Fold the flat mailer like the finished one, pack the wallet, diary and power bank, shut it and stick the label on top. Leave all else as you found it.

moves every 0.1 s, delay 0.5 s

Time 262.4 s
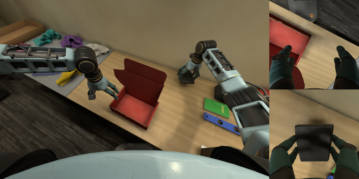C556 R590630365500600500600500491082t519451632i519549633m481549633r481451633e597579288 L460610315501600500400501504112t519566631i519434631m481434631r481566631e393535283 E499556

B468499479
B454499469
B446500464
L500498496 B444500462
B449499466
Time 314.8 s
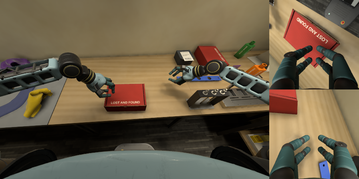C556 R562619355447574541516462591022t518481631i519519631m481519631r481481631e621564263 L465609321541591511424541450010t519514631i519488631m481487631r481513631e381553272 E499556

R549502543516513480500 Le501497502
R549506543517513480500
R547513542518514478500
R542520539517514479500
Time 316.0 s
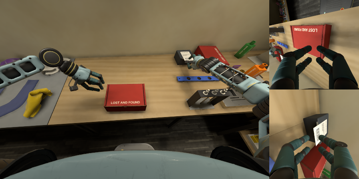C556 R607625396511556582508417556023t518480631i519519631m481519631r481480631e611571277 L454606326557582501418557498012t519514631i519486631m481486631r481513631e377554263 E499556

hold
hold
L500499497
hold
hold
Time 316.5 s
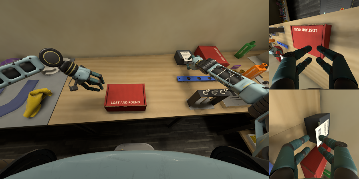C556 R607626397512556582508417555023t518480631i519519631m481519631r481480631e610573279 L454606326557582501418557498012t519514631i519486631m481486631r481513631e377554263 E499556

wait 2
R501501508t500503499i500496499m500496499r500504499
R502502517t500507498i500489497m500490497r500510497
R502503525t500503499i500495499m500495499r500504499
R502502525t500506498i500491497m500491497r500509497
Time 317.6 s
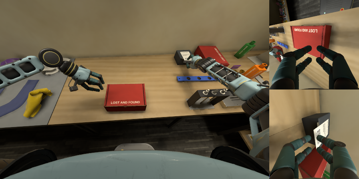C556 R607627402511556582508417556011t518485630i519513630m481513630r481486630e606574283 L454606326557582502418557498012t519514631i519486631m481486631r481513631e377554263 E499556

Rt500505500i500496500m500496500r500504500
Rt500505500i500495500m500496500r500504500
Rt500505500i500501500m500496500r500505500
Rt500503499i500496499m500497499r500503499
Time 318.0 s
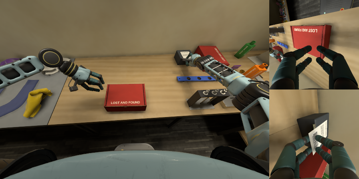C556 R608628406511556582508417555007t518487631i519511631m481511630r481488631e601574288 L454606326557582501418557498012t519514631i519486631m481486631r481513631e377554263 E499556

Rt500507496i500488494m500490495r500510495
Rt500511494i500481490m500482491r500516491
Rt500512493i500480489m500481489r500518490
Ri500481490
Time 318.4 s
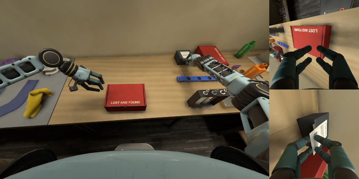C556 R608628406512556582508417556000t518491632i519508631m481508631r481491631e601574288 L454606326557582501418557498012t519514631i519486631m481486631r481513631e377554263 E499556

R500498497m500482490
R500484493m500483491
R500468488
R500454481t500510495i500483491r500515492 L500499498
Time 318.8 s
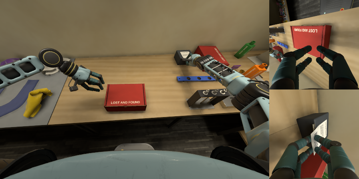C556 R608627407512556582508417555000t518493631i519507631m481508631r481493631e601574288 L454606326557582501418557498012t519514631i519486631m481486631r481513631e377554263 E499556

R500448478m500483491e527477479
R501449478
R498452480500498500500
R482466476500493500500
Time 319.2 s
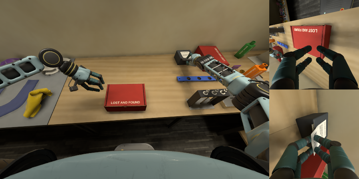C556 R608626406512556582508417555000t518494630i519506630m481507630r481495630e602573287 L454606326557582501418557498012t519514631i519486631m481486631r481513631e377554263 E499556

R464481470500486499500
R450492466500481499500
R445496464500479499500
R443497464500479499500
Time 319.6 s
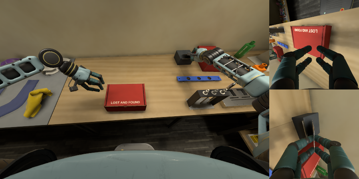C556 R608611401513556582508417555000t518495630i519506630m481506630r481495629e611567281 L454606326557582502418557498012t519514631i519486631m481486631r481513631e377554263 E499556

R442497465500479499500
R442497465500479499500
R442497465500480498500
R442497465500480498500
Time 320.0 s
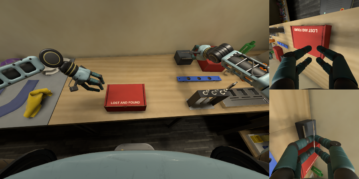C556 R599602392503556583501417556000t518495630i519506630m481506630r481495629e617563272 L454606326557582501418557498012t519514631i519486631m481486631r481513631e377554263 E499556

R442497465500480499500
R442497465500479499500t500509496i500482490m500482490r500514493e500496501
R443497465500479499500
R443496465500479499500
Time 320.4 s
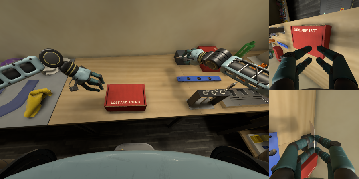C556 R579601380485556582486417554000t518495630i519506630m481506630r481495629e621562266 L454606326557582501418557498012t519514631i519486631m481486631r481513631e377554263 E499556

R442497465500479499500
R442497465499479499500
R442497465500478498500
R442497465500478498500
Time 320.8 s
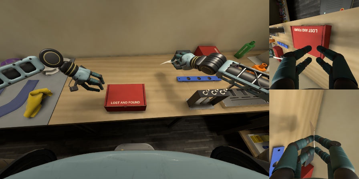C556 R560601369468556576473417549000t518495630i519506630m481506630r481495629e622561265 L454606326557582501418557498012t519514631i519486631m481486631r481513631e377554263 E499556

R442498466500478498500
R443499466500477499500
R443500466500476499500e483503526
R444501467500475499500e481501528
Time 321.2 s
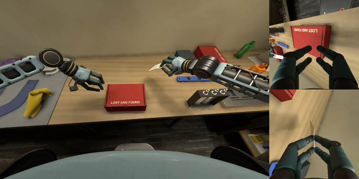C556 R541599358452557567461418541000t518494630i519506630m481506630r481495629e621561267 L454606326557582501418557498012t519514631i519486631m481486631r481513631e377554263 E499556

R443501467500474498500
R443503467500472498500
R446504469500472498500
R462504478500479499500
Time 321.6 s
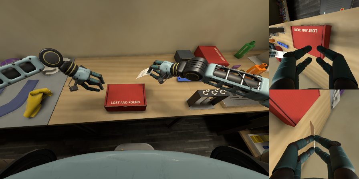C556 R521599346438558553449419530000t518494630i519506630m481506630r481495629e617562273 L454606326557582501418557498012t519514631i519486631m481486631r481513631e377554263 E499556

hold
R495500495
hold
R501499498500500500500
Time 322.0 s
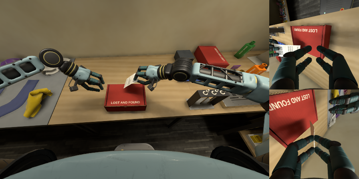C556 R501600335426559532441420513000t518494630i519506630m481506630r481495629e610563283 L454606326557582501418557498012t519514631i519486631m481486631r481513631e377554263 E499556

Rt500508497
hold
R501505500t500516491i500472480m500471480r500524484 L510504500
R502513500t500525483i500461466m500461466r500536471 L527512503
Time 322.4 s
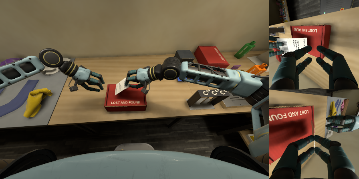C556 R491601329422560518439421502000t518494630i519506630m481506630r481495629e605565288 L454606326557582501418557498012t519514631i519486631m481486631r481513631e377554263 E499556

R504522500500499500500t500526482i500460464m500460464r500537469 L543520505500499500500
R507526500 L551524507
R510526500500499499500t500525483r500537468 L549527506
R512525500500500498500 L540529504
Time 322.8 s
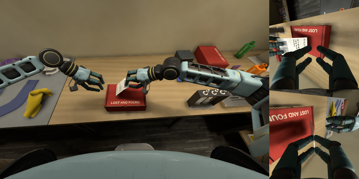C556 R491601329422560518439421502000t518494630i519505630m481506630r481495629e604565288 L454606326557582501418557498012t519514631i519486631m481486631r481513631e377554263 E499556

R513524499501500496500 L528528501501499500500
R513523499501500493500 L516521500
R511518499501500492500 L508514499
R507511499 L504510499
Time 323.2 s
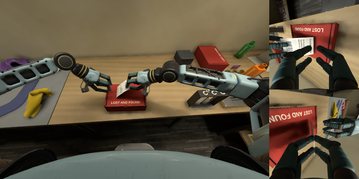C556 R492607329422560518439421502000t518495629i519505630m481505630r481495629e604567288 L465612328557582501418557497012t519514631i519486631m481486631r481513631e382556272 E499556

Rt500514493i500477485m500477485r500521487 L502508499e503499504
Rt500501500i500501500m500499500r500499500e499497502 Le502499503
Rt500498500i500502500m500502500r500498500 Lr500503501
Rt500496500i500504500m500504500r500496500 Lt500503501r500505501
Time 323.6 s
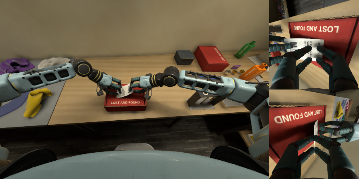C556 R496615330425563518436423501000t518495629i519505630m481505630r481495629e605569285 L476621329557582502418557497012t519514631i519486631m481486631r481513631e387560279 E499556

Rt500489500i500512500m500511500r500489501 Lt500504501r500506502
Rt500477500i500521500m500521500r500476500 Lt500505502
Rt500475500i500518501m500518501r500474501 Lr500507503
Rt500479499r500477499 Lt500506502r500508503
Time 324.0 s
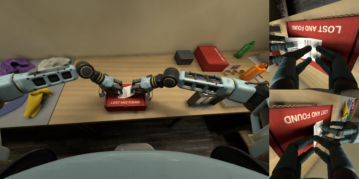C556 R498618330428567518432427501000t518494630i519505630m481506630r481495629e606569286 L477623329557582503418557497009t519511630i519486631m481486631r481510630e388560281 E499556

Rt500487499r500484499 Lr500509503
Rt500495500i500498500m500498500r500495500 Lt500507502r500510503
Rt500510500i500484496m500484496r500517498 Lt500508502r500511503
Rt500524495i500468487m500468487r500538489 Lt500508503r500511504
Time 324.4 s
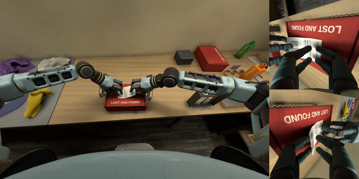C556 R498618330428567518432427501017t518483630i519515630m481516630r481485630e605568286 L477623329557582503418557497009t519511630i519486631m481486631r481510629e388560281 E499556

Rt500534488i500457474m500457474r500550476 Lt500508503r500511504
Rt500522491i500472483m500472483r500534484 Lr500511504
Rt500510498i500489496m500486494r500516494 Lr500511503
Rt500503501i500498502m500494500r500507499 Lr500512503
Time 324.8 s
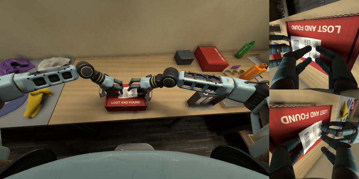C556 R498618330428567518432426501044t518466630i519526631m481527631r481465630e605569286 L477623329557582503418557497009t519511630i519486631m481486631r481510630e388560281 E499556

Rt500498503i500504504m500501503r500500502 Lt500508502
Rt500495503i500506504m500504503r500497502 Lr500513503
Rt500494503i500508505m500505503r500495503
Rt500494502i500509504m500506502r500493502
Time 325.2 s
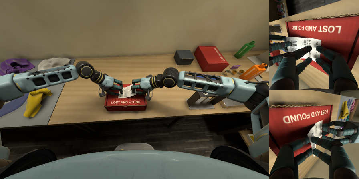C556 R498618330428567518432427501000t518488625i519499621m481502622r481492625e605569287 L477623329557582503418557497011t519513631i519486631m481486631r481512630e388560281 E499556

Ri500508503m500508503 Lt500508503r500513504
Rt500497501i500506502m500507503r500495501
R499500500i500505502 Lr500514504
Rt500498501m500504502r500497501 Lt500509503
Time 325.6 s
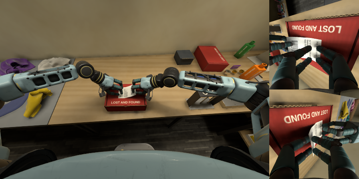C556 R498618330428567518432427501000t518487628i519502625m481504626r481490628e605568287 L477623329557582503418557497011t518513631i519486631m481486631r481512630e388560281 E499556

Ri500503501
R499500501m500503500
Rt500499500m500502500r500498500 L499505499r500514503
hold
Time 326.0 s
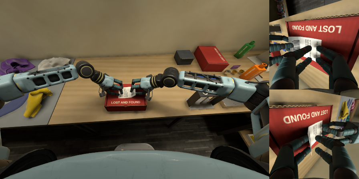C556 R498618330428567518432427501014t518481630i519511629m481511629r481483630e605569287 L477622330557582503418557497011t518513631i519486631m481486631r481513631e388560281 E499556

Rt500499500i500501500 Lr500515503
hold
R500499500r500501500 Lr500515504
R500497500m500501500r500499500 Lt501508502
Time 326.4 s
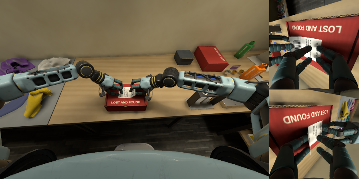C556 R498618330428567518432427501019t518479631i519514630m481515631r481481631e605569287 L477622330557582503418557497012t518514631i519486631m481486631r481513631e388560281 E499556

Rt500497500i500503500m500503500r500497500
Rt500495500i500505500m500506500r500495500
Rt500489500i500514501m500513501r500489500
R500499500t500489500r500489500
